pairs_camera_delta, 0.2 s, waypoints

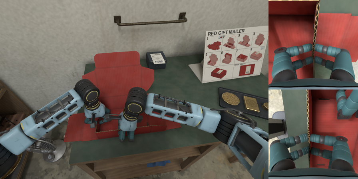R -49 186 582, -26 68 69, -14 -73 67, 0, tips 19 -14 106, 19 -1 103, -19 0 102, -19 -14 106. L -166 151 635, 1 67 75, -99 10 -8, 0, tips 19 6 107, 19 -8 107, -19 -5 108, -19 9 108. Base. Camera 593, 0 -67 -74

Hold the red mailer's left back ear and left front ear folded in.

R: position x=+2 y=+7 z=+2 rotation rx=+0.3 ry=-0.5 rz=-0.4 thumb thumb_x=+0 thumb_y=+6 thumb_z=-4 index index_x=+0 index_y=-6 index_z=-3 middle middle_x=+0 middle_y=-5 middle_z=-1 ring ring_x=+0 ring_y=+10 ring_z=-7 | L: position x=+2 y=+22 z=+15 rotation rx=+0.1 ry=-0.2 rz=-0.5 grip=+1 thumb thumb_x=+0 thumb_y=-3 thumb_z=+0 index index_x=+0 index_y=+6 index_z=-3 middle middle_x=+0 middle_y=+6 middle_z=-4 ring ring_x=+0 ring_y=-5 ring_z=-3 | base forward=+0 left=+0 turn_left=+0.0
